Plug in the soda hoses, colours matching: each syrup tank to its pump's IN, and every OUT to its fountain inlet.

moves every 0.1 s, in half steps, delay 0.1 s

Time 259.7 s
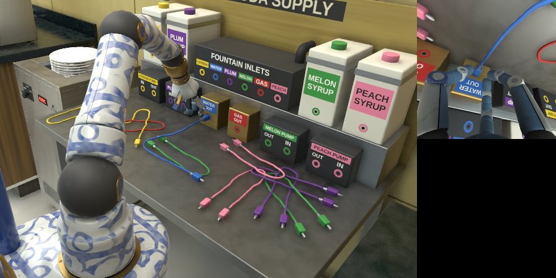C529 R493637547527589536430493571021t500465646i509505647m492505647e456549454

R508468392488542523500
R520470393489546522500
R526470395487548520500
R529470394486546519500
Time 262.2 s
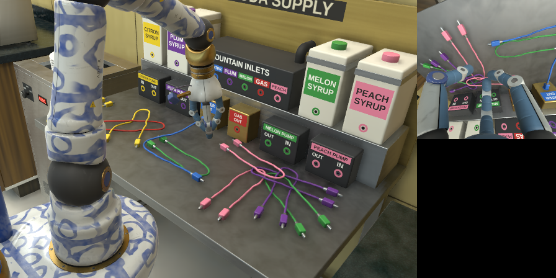C529 R504614474514599504495496600021t500465646i509505647m492505647e451518411

B503547500
B503544500
B503538500
B502530500
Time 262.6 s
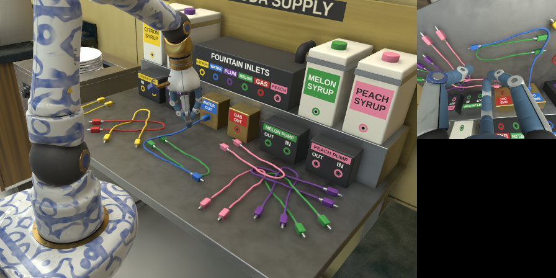C529 R490614488514599504495497600021t500465646i509505647m492505647e438518426

B502520500
hold
hold
hold
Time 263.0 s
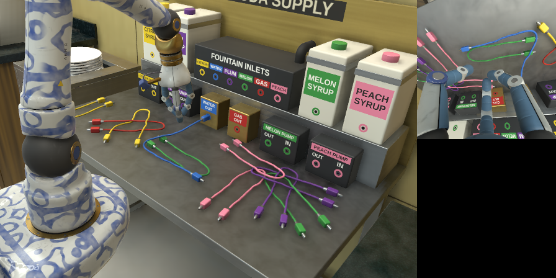C529 R485614494514599504495497600021t500465646i509505647m492505647e431518432

hold
hold
hold
R509514492
